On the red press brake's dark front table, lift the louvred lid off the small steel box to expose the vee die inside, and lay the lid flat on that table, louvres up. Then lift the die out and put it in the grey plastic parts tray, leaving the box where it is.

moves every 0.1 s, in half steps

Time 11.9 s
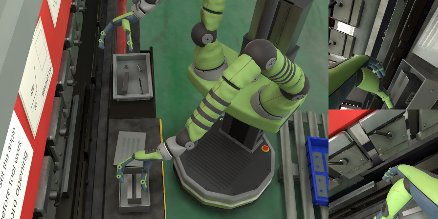C550 R453743529482560422410521537118t515472641i523610644m506610644e563674613 L476794406463574443593532482073t515503644i523415643m506416644e578696471

L502498500
hold
hold
L500514504t500498500i500501500m500501500
L498532506t500493502i499505500m500502500
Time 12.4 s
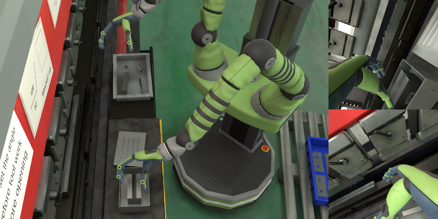C550 R453743529482560422410521537118t515472641i523610644m506610644e563674613 L476795406463573443593532482071t515502645i523416643m506416644e578696471

L498548506t500498500i500502500m500501500
L500552502t500501500
L504548500
L506542502
L506534502
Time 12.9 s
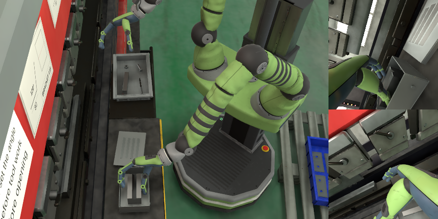C550 R453743529482560422410521537118t515472641i523610644m506610644e563674613 L476805407463573443593532482071t515503644i523418643m506417644e572701471

L506530502
L504518500t500498500
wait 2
Lt500499500
hold
Li500503500m500503500
Li500505500m500505500
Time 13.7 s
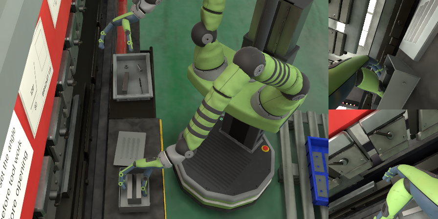C550 R453743529482560422410521537118t515472641i523610644m506610644e563674613 L476809407463573443593532482069t515501645i523418643m506417644e570703470

hold
Li500504500m500505500
Li500504500m500505500
Li500504500m500505500
Li500504500m500505500
Lt500494502i499502500m500501500
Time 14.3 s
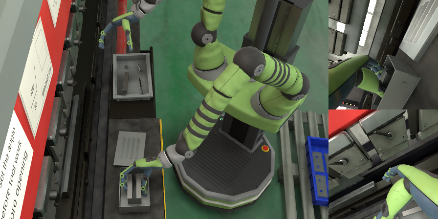C550 R453743529482560422410521537118t515472641i523610644m506610644e563674613 L476808407463573443593532482061t515502645i523426644m506426644e570703470

Lt501481503i499509498m500504498
Lt501469504i498516496m500508497
Lt501468503i498519495m500510497
Lt501469502i498521494m500513496e505500490
Lt501472501e518498471
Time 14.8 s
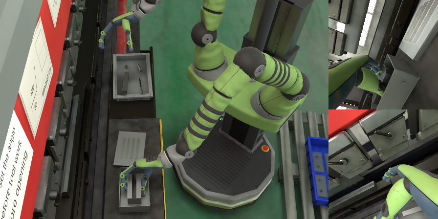C550 R453743529482560422410521537118t515472641i523610644m506610644e563674613 L477809407463573443593532482053t515494647i523426643m506426644e571703470

L500498500e529500454
Le534500447
Le536504445
L500496500e534504447
L500482500e534496464
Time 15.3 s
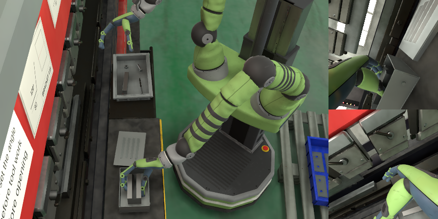C550 R453743529482560422410521537118t515472641i523610644m506610644e563674613 L477809407463573443593532482053t515494647i523426643m506426644e577703460

L500464500e529486484
L500436500e532470504
L500406502e541456515
L501382516498500502500t500470501m500511497e544448527
L504394532t501471499i498517495m500507499
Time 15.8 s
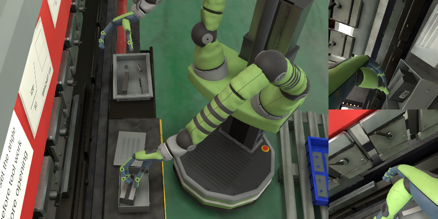C550 R453742529482560422410521537118t515472641i523610644m506610644e563674613 L476793407463573442593533481011t516468648i521446638m506437640e585697460

L502436560t501480497i499511498m500511499
L498466592t499512498i502488506m500496503
L496488588t499510499i502492506m500498504
L500494556500498500500t499503499i502496504m500500503
Lt500496499i501502501m500504500
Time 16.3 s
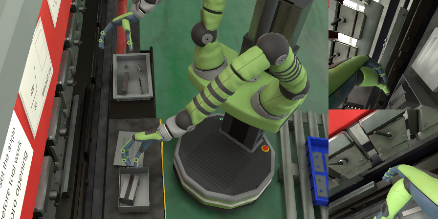C550 R453743529482560422410521537118t515472641i523610644m506610644e563674613 L475787422463573442593532482012t515469646i523442644m506441644e586690471

Lt500496499i500505500m500505500
Lt500495499i500505500m500505500
Li500505500
Li500505500m500505500
L502498500t500512501i500497500m500497500
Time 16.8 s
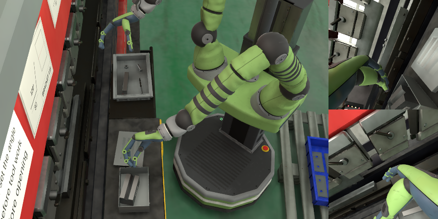C550 R453743529482560422410521537118t515472641i523610644m506610644e563674613 L476787422464573442593532482000t515462645i523449644m506448644e586690472

L502500498500502500500t500518501i500490500m500491500
L502504496500504500500t500521501i500484500m500485500
L502506494500508500500t500520500i500483500m500484500
L501508492500510500500t500519499i500483500m500483500
L501510490500512500500t500517498i500484500m500484500
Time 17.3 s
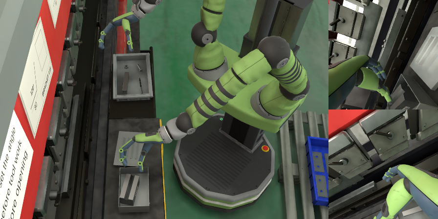C550 R453743529482560422410521537118t515472641i523610644m506610644e563674613 L475788420461573444592532478054t515493646i523425644m506425644e587691469

L501514488500512500500
L501516484500514500500i500495500
L501518484500516500500
L501518482500518500500
L501518484500516500500
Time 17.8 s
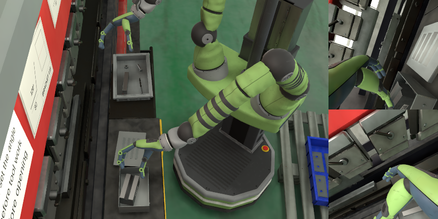C550 R453743529482560422410521537118t515472641i523610644m506610644e563674613 L475792417456573448589531468069t515501645i523417644m506417644e590695459

L499514486500514502500
L499512488500512502500
L501510490500512502500
L501508492502510500500
L502506494
